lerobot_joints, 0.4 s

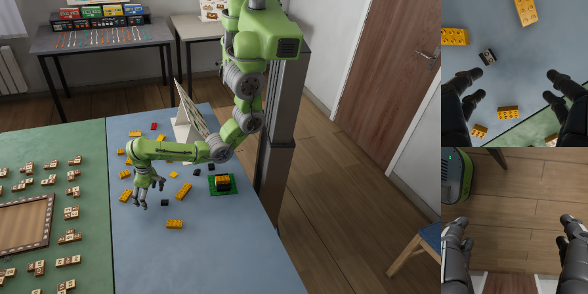R joints 89 2 40 67 125 141 104, 88 -646 121, 0 0 -100, 38 -93 0, 126, tips 18 -74 147, 18 74 147, -18 74 147, -18 -74 147. L joints 18 -11 43 79 122 145 -13, 442 318 106, -1 0 -100, 45 89 0, 91, tips 18 54 147, 18 -53 147, -18 -54 147, -18 53 147. Torso joints 766. Base. Camera 196 1147 1074, -3 -76 -65, -100 2 2
{"right_j1.pos": 89.1, "right_j2.pos": 2.3, "right_j3.pos": 40.5, "right_j4.pos": 66.8, "right_j5.pos": 125.1, "right_j6.pos": 141.1, "right_j7.pos": 104.0, "right_grip.pos": 100, "right_thumb_x.pos": 18.4, "right_thumb_y.pos": -73.8, "right_thumb_z.pos": 146.7, "right_index_x.pos": 18.4, "right_index_y.pos": 73.7, "right_index_z.pos": 146.7, "right_middle_x.pos": -18.4, "right_middle_y.pos": 73.7, "right_middle_z.pos": 146.7, "right_ring_x.pos": -18.4, "right_ring_y.pos": -73.7, "right_ring_z.pos": 146.7, "left_j1.pos": 18.4, "left_j2.pos": -11.2, "left_j3.pos": 42.6, "left_j4.pos": 79.5, "left_j5.pos": 122.0, "left_j6.pos": 144.9, "left_j7.pos": -13.2, "left_grip.pos": 72, "left_thumb_x.pos": 18.3, "left_thumb_y.pos": 53.8, "left_thumb_z.pos": 146.5, "left_index_x.pos": 18.4, "left_index_y.pos": -53.5, "left_index_z.pos": 146.7, "left_middle_x.pos": -18.4, "left_middle_y.pos": -53.5, "left_middle_z.pos": 146.7, "left_ring_x.pos": -18.4, "left_ring_y.pos": 53.4, "left_ring_z.pos": 146.7, "t1.pos": 765.5, "forward.pos": 0.0, "left.pos": 0.0, "turn_left.pos": 0.0}

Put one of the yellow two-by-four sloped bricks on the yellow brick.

{"right_j1.pos": 89.1, "right_j2.pos": 2.3, "right_j3.pos": 40.5, "right_j4.pos": 66.7, "right_j5.pos": 125.1, "right_j6.pos": 141.1, "right_j7.pos": 104.0, "right_grip.pos": 100, "right_thumb_x.pos": 18.4, "right_thumb_y.pos": -73.8, "right_thumb_z.pos": 146.7, "right_index_x.pos": 18.4, "right_index_y.pos": 73.6, "right_index_z.pos": 146.7, "right_middle_x.pos": -18.4, "right_middle_y.pos": 73.6, "right_middle_z.pos": 146.7, "right_ring_x.pos": -18.4, "right_ring_y.pos": -73.6, "right_ring_z.pos": 146.7, "left_j1.pos": 5.2, "left_j2.pos": -8.6, "left_j3.pos": 42.8, "left_j4.pos": 73.6, "left_j5.pos": 127.5, "left_j6.pos": 137.9, "left_j7.pos": -37.1, "left_grip.pos": 73, "left_thumb_x.pos": 18.3, "left_thumb_y.pos": 53.9, "left_thumb_z.pos": 146.5, "left_index_x.pos": 18.4, "left_index_y.pos": -53.4, "left_index_z.pos": 146.6, "left_middle_x.pos": -18.4, "left_middle_y.pos": -53.5, "left_middle_z.pos": 146.6, "left_ring_x.pos": -18.4, "left_ring_y.pos": 53.8, "left_ring_z.pos": 146.7, "t1.pos": 765.5, "forward.pos": 0.1, "left.pos": -0.1, "turn_left.pos": 0.0}
